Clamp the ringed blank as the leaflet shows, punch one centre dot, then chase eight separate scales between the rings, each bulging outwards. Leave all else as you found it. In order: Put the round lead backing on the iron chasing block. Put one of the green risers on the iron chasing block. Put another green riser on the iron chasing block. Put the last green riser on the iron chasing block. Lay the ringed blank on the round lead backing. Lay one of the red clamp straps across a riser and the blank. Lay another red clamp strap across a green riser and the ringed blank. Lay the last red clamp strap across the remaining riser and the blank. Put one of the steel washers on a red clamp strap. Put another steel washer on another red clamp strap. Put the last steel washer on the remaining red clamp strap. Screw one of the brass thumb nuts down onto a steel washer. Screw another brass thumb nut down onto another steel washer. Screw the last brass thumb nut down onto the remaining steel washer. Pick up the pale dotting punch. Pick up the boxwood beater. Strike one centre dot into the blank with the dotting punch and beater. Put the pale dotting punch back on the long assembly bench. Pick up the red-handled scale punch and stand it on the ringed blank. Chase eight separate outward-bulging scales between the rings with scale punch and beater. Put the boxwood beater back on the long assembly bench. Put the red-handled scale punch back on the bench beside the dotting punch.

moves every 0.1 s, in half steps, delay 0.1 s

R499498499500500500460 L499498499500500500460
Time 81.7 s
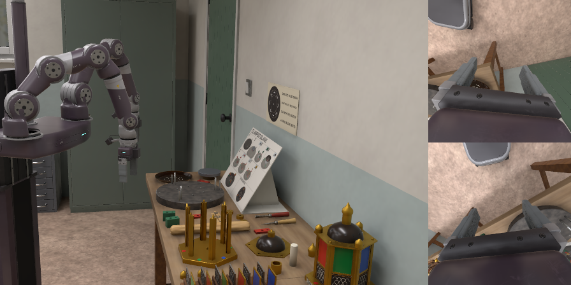C512 R416641686499600500521501598094e390520671 L400633808500600500521500598094e382515779

R504498504501490499460 L509498486500508500460
R518494513503474497460 L528498468499524499468
R532492522502456496483 L549498448497538497500
R543490531503440494500 L567500431494550497500
R549488537504432493500 L574500424493558496500
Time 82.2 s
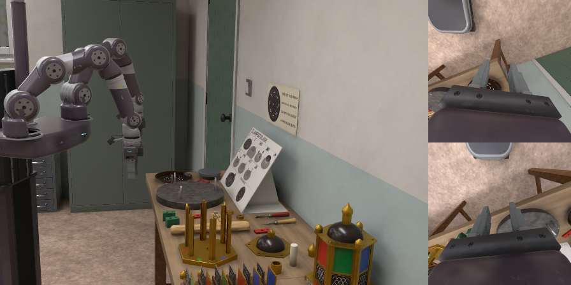C512 R421640690501600501497499600042e390521671 L407633800501600498541502591042e385514776

R551486540504428493500 L577500421494560494500
R551486540504428493500 L576498420494560494500
R550488538504428493500 L574498419493560496500
R548486539506428492500 L576498417493562496500
R548486539506428492500 L577500419493562496500
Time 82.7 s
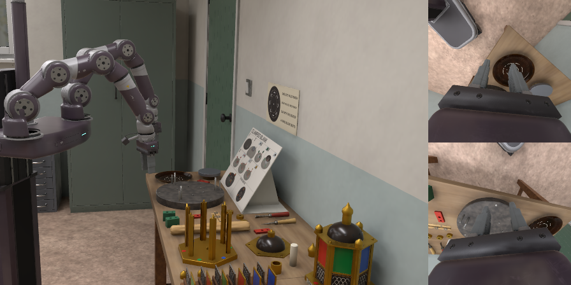C512 R437636702504600508430497571042e394527674 L430633776501600492586504551042e400516762

R547486538504430493500 L576500420493560496500
R546488537504434493500 L574498419493560496500
R536490529504444493500 L573498420493560493500
R525492520503460494500 L571498424493558493500
R514494512503478497500 L560498435493548496500
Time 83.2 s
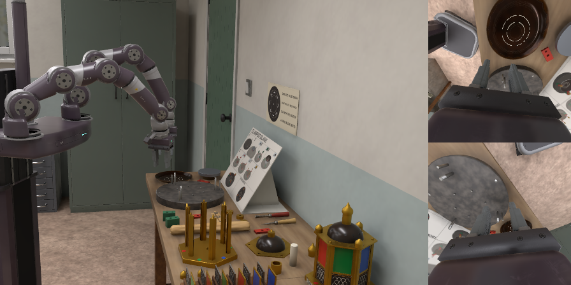C512 R448634711503599514403499524042e398534675 L450634756498599487600502498042e411521751

R503496503501492499500 L545496452494536497500
L525498471497522497500
hold
hold
R497498500
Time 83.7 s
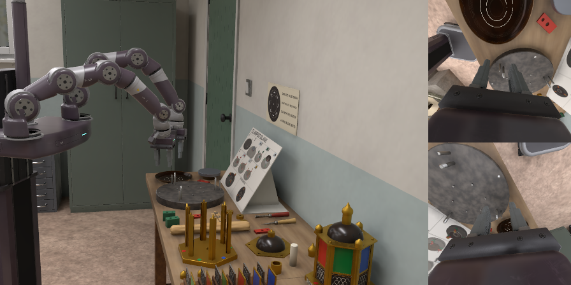C512 R449634711503599514402500521042e398535675 L456634749497599485598500479042e415524747

L499498499
hold
R497498497
R496498496 L497496497
hold
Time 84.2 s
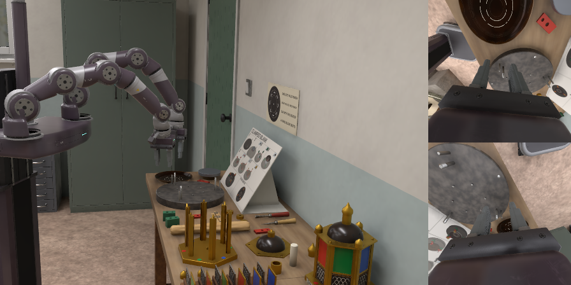C512 R449634711503599514402500521042e398535675 L457634749497599485598500480042e415524747

hold
hold
B501500501
B506501505
B515502513
B526503522
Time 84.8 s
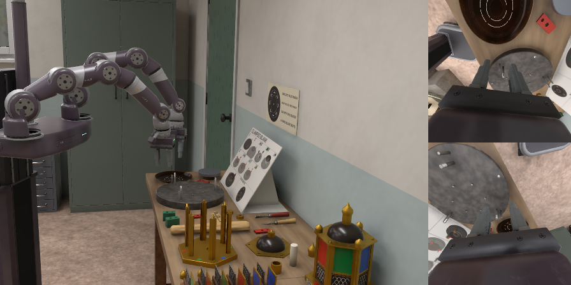C512 R449633712503599515402500520042e402535676 L457633750498599485598500481042e417524748

R504500499 L504500499 B536504529
B544505536
B551506542
B556507546
B559508549
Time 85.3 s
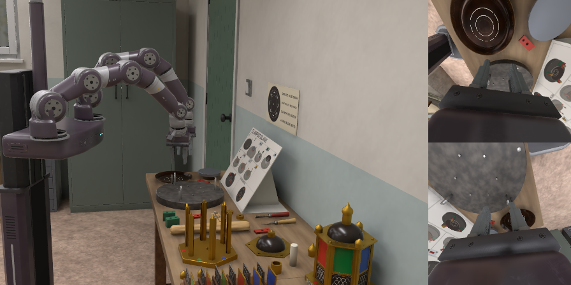C512 R469634726501599515400500507042e427535685 L471634765499599485600500494042e432524759

B560508550
B559508550
B557508548
B553507544
B547506539
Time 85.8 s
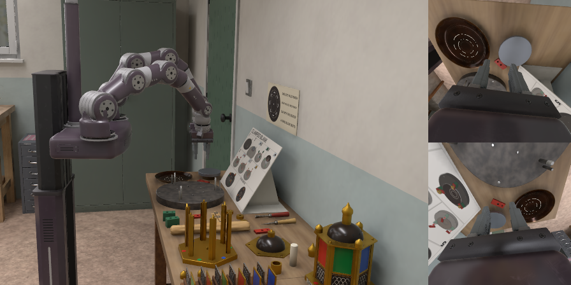C512 R491634750498599515401500488042e457534702 L487634788502599485599500512042e449523775

B539504533
B530503526
B521502517
B510501508
hold
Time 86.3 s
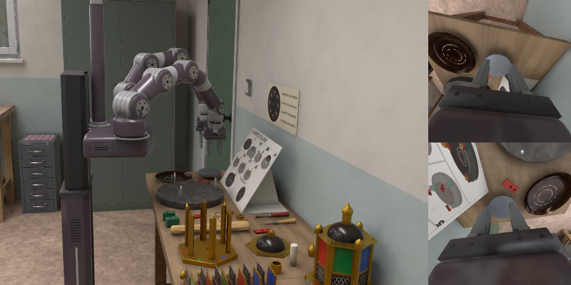C512 R502634765496599514402499479042e470534711 L494634802503599485598500522042e456523783

hold
hold
L501500499
hold
hold
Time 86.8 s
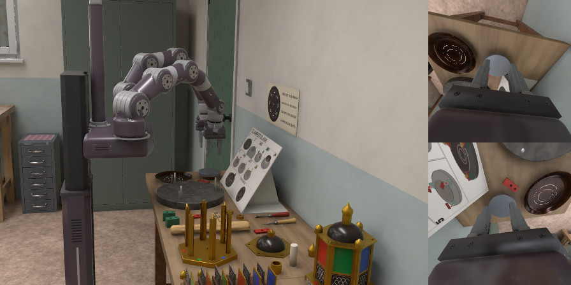C512 R501633765497599514402500479042e470534711 L493634802504599485598500522042e456524783

hold
hold
R497524497 L499522496
R497554497 L502552493
R497582497 L503578492
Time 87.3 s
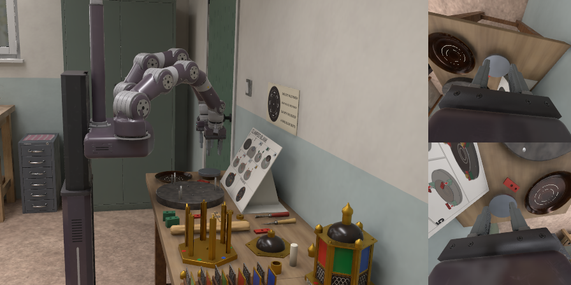C512 R501637764496599514402500479042e471538712 L493637802503599485598500522042e458527784

R499594499 L502588490
R497588497 L500582489501502499500
R496570498 L499564490
R496550501 L500544492
R496534504 L500530489
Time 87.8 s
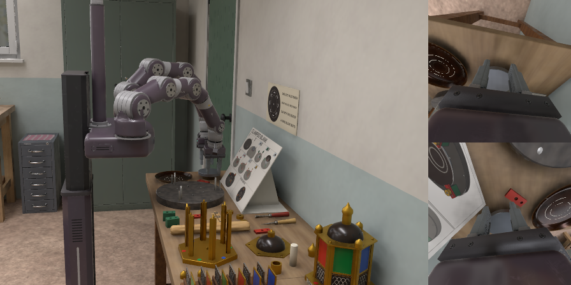C512 R501659765496599514402499479042e473555715 L494658800503599485598500521042e463542787

R495516510 L502514484
R495504515 L502502482
R495498515 L502496482
R494496514 L503496480
R494496517 L502498479
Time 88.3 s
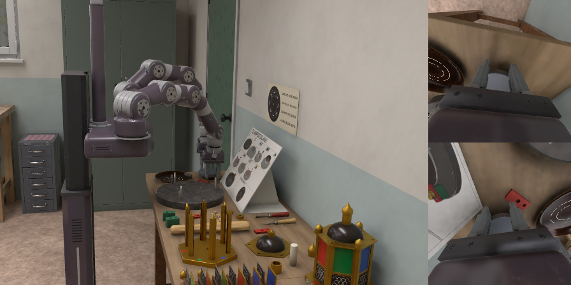C512 R500663767497599513402499479043e472559717 L494661798503599487598499521043e464543785

L502498479
hold
hold
R494470517 L502472479
R493448510 L501448472
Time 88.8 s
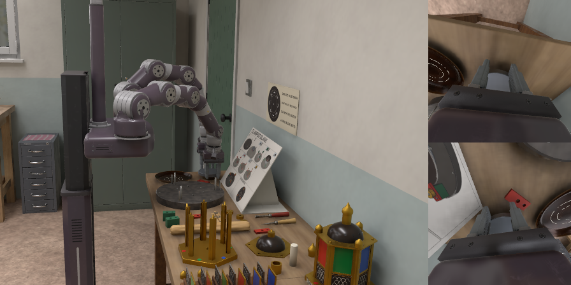C512 R500663767497599511402499480043e472559717 L494660797503599489598500520044e464542784

R488438490 L496446452
R477450461 L485462426
R473464446 L481478408
R473476440 L481490402493496498500
R473484440 L483496401
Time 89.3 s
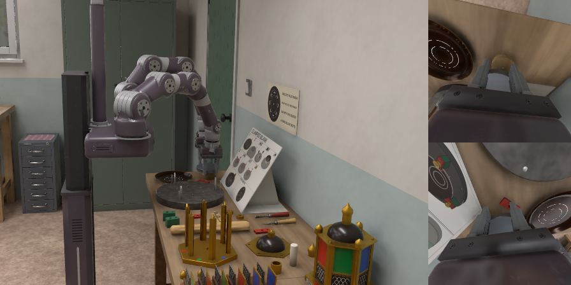C512 R497655754497599511402499480044e472542711 L491651785503599489598499520044e463531775

R475486441 L484496402
R473486440 L483494401
R473484440 L481494399
R473484440 L484494399
R476486440 L486494401
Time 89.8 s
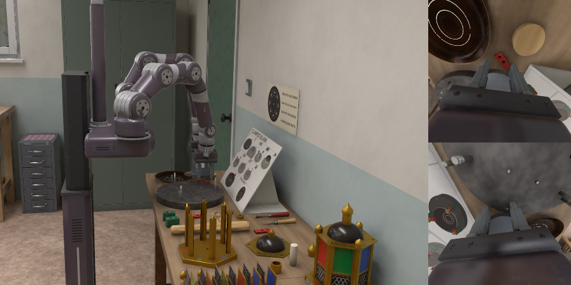C512 R491655732497599511402499480045e473533703 L484652763502599490598500519045e463528761

R476488440 L486494398490494498500
R478486441 L487492399
R476486443 L487492399
R475486441 L487492399
R476488440 L489492398
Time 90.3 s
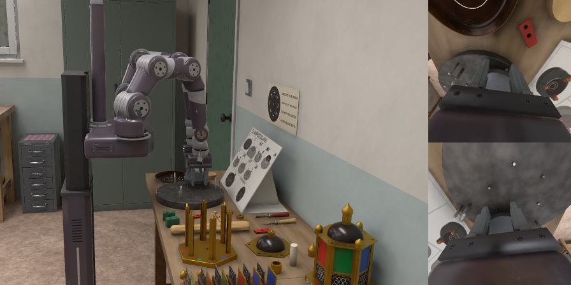C512 R484655710497599511402500480045e470530689 L478652742502599490598500520045e460527745

R477488444 L491490401
R480488456 L494490412
R485488473 L499490429
R493490496 L506490451
R497490514
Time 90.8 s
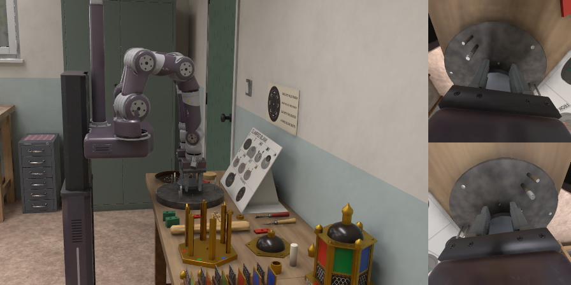C512 R480654693497599511402500479045e466529678 L473652725502600491598500521045e456527734

R499490523510498502500
hold
hold
R502494523 L516498482
R505502526 L519508485
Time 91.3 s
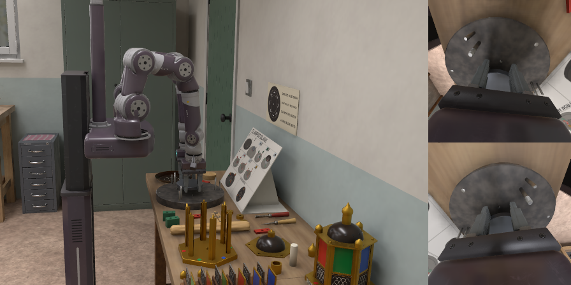C512 R480655693497599511402500479045e466530678 L473652724502600490598500521045e456528734

R502504526 L517510486
R499502523 L515506483
R499502520 L515504481490498495500
R498502518 L513504479
R498502518 L513504479
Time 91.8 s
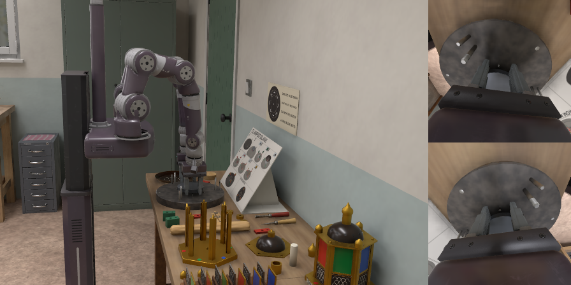C512 R480658694497599511402500478045e467533678 L473657725502599490598500521045e457532735

R499502520 L515504481
R499498520 L515498481
hold
hold
R498496507 L506496492
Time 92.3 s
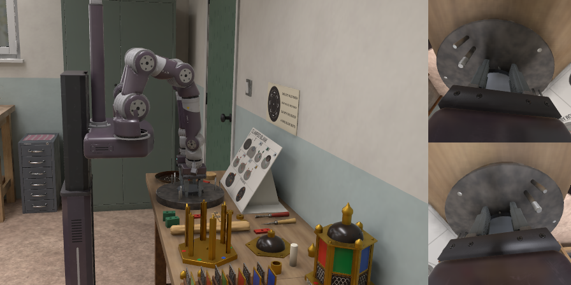C512 R480660694497599511402500479045e467535678 L473659725502599489598500521045e457534735

R500494494 L500492500
R500484486 L497478506
R499468484 L494458508
R499438487 L496432507
R500414492500502500493 L497410506
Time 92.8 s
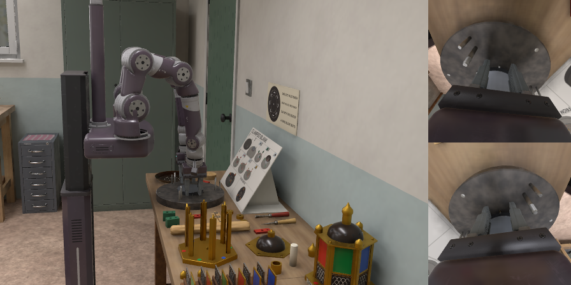C512 R480655691497599515402500478042e464529673 L473653726504599486598500522042e452527738

R503408486499514501500 L495402513500492500500
R506416475496530504500 L491404525500480503500
R514450459494552506500 L483418549503460506500
R520488445491570508500 L474432571504440507500
R523508440491578508500 L471440583504430507500
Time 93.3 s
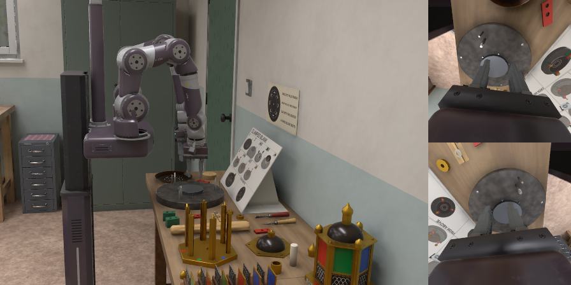C512 R483636684498599513400498507035e466513668 L470629735505599487591500542042e445504744

R523512440491580508500 L471442588504426507500
R523512440491580505500 L469444587504426507500
R523514437490580504500 L467446587506426506500
R523514437491580503500 L464446590506426506500
R521514438491578503500 L464446590504428504500
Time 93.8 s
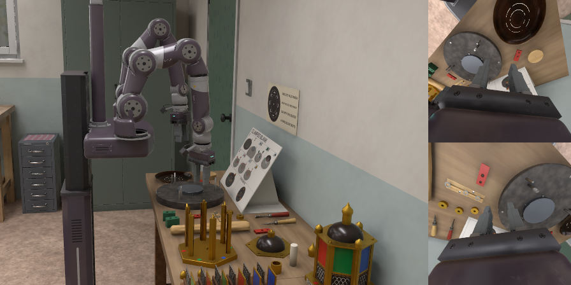C512 R490640668499600506431495572035e478514661 L463613757507600494544502590042e434489754

R519512441491576503500 L464444590504426504500e426478504
R518512444493572501500 L465444588506426503500
R513510455494558500500 L464442590504426502500
R509506469494538500500 L465442588504426502500
R505502485497518500500 L467444584504428502500
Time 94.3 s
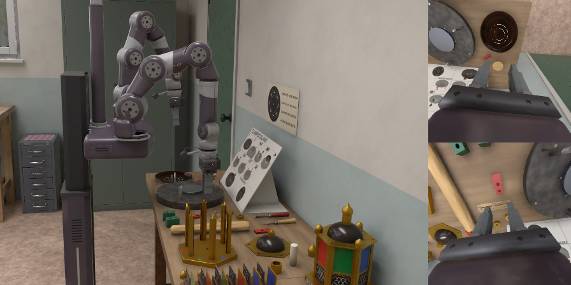C512 R495643655500600501485499599035e486516654 L455598780509600500478502598042e417485754

L471448580506434500500
L474460563504448499500
R497498500499500499500 L480472543503464500500
L488484522501480501500
hold
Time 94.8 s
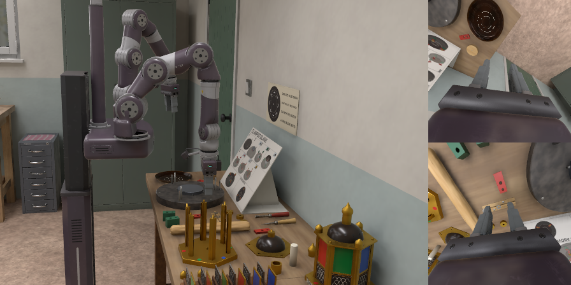C512 R496643654500600500490500600035e486516654 L449587796508600506436500577042e413484753

hold
hold
hold
hold
R499498501 L497498500
hold
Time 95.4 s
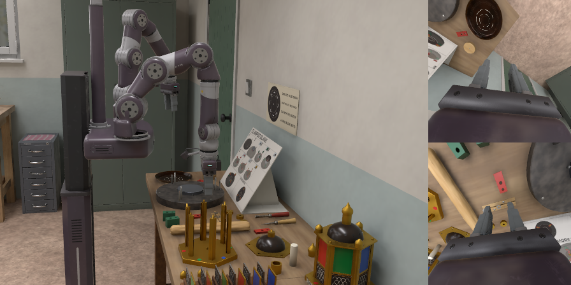C512 R496643654500600500490500599035e486516654 L449587797507600507435500576042e413484753

hold
R497500500 L497500500
hold
B499500500
B491500500
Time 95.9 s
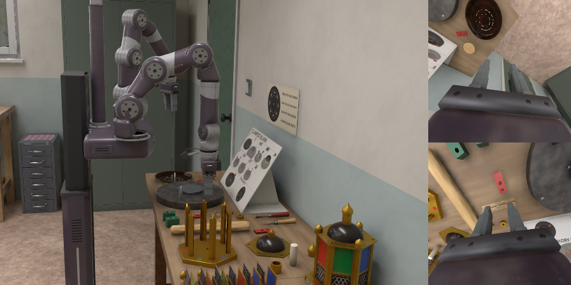C512 R496643654500600500490500599035e486516654 L449587797507600507435500576042e413484753

B477500500
B462500500
B451500501
B445499501
B445499501
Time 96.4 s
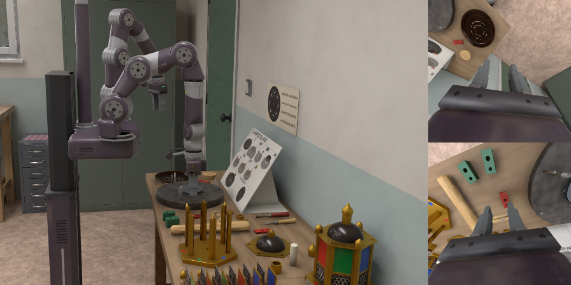C512 R475642650500600500490500599035e465516649 L428587792507600507435500576042e392484748

B452500500
B464500500
L511502503 B479500500
hold
hold
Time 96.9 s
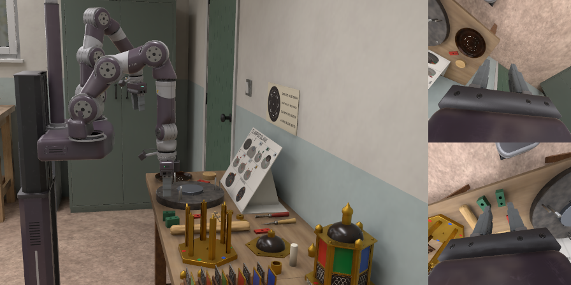C512 R458643646501600500490500599035e450516646 L411587789508599507435500576042e377484745

hold
hold
hold
hold
hold
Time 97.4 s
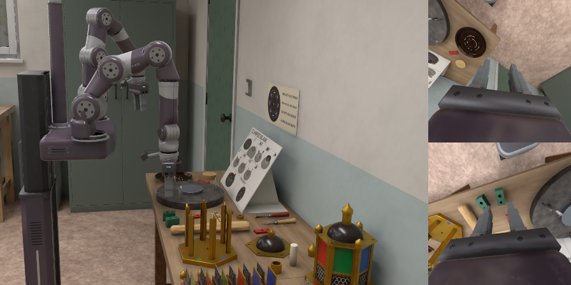C512 R460643646500600500490500599035e450516646 L413587789507600507435500576042e377484745

hold
R503518500
R503540500
R500558500
R500566500
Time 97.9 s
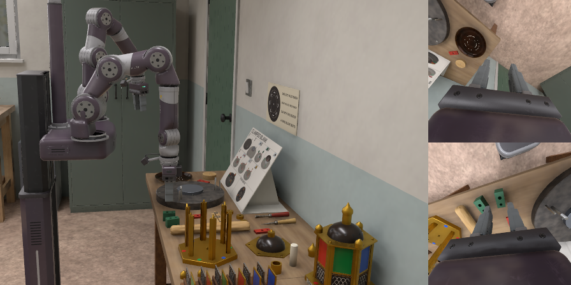C512 R460651647500600500490500599035e451524646 L413587789507600507435500576042e377484745

R500562500
R500554500
R500542500
R500532500
R500516500
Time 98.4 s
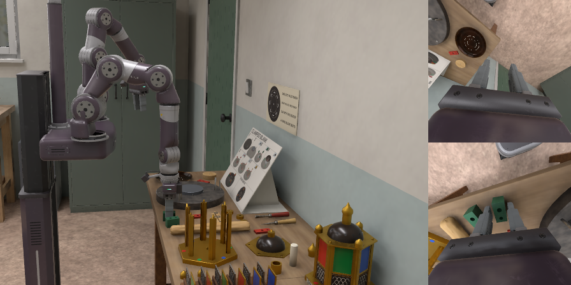C512 R460665647500600500490500599035e451538646 L413587789507600507435500576042e377484745

hold
R499498499
R499498499500498500465
hold
R499498499500500500500
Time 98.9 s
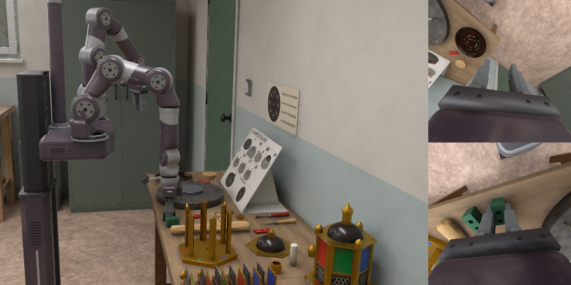C512 R460666647500600500489500599024e451539646 L413587789507600507435500576042e377484745

hold
hold
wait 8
R499474501e479478501
R498450504500506500500e467456503
R501442516500530500500e461452512
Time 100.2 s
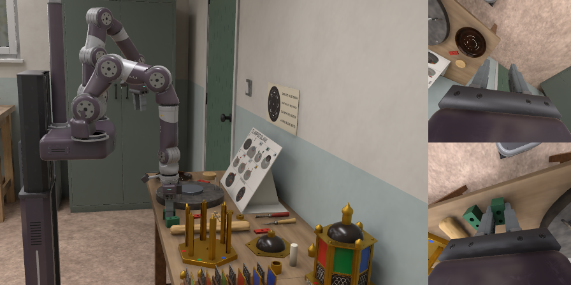C512 R461662647501600501489499599024e450537646 L413587789507600507435500576042e377484745

R502438526499558501500e461450520
R506446533499570501500e474458525
R506462538501574501500e487472527 Le503498503
R508468537503574500500
R508468537503574500500
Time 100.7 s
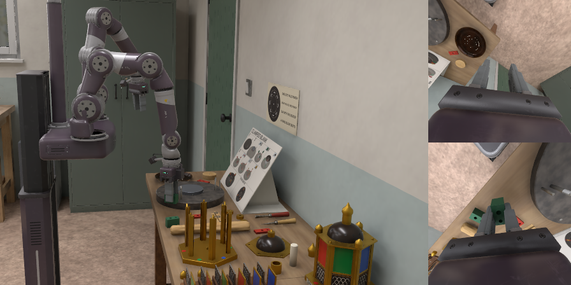C512 R462649656500600500549500587024e442525653 L413587789507600507435500576042e377484745

R506466538501574501500
R506466538500574500500
R506466538501574499500
R506468538503574500500
R508468537503574500500
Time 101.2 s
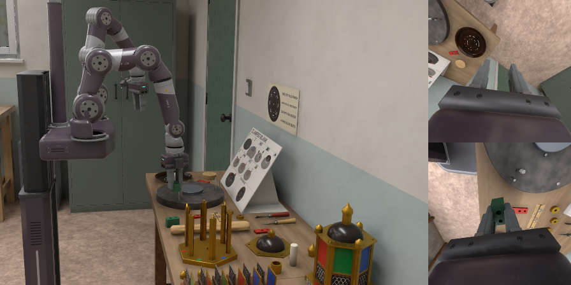C512 R464642665500600500591500542024e439520657 L413587789507600507435500576042e377484745

R506468536500574500500
R505468534500570500500
R505470531501562499500
R505476526501550499500
R502484517501534501500
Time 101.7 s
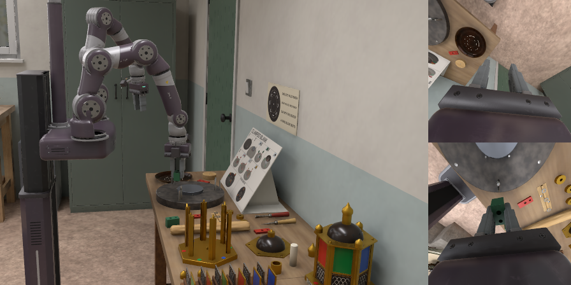C512 R466633675500600499597500477024e435515662 L413587789507600507435500576042e377484745

R500492506501516501500
R500496500
hold
hold
R503512511
R506528524
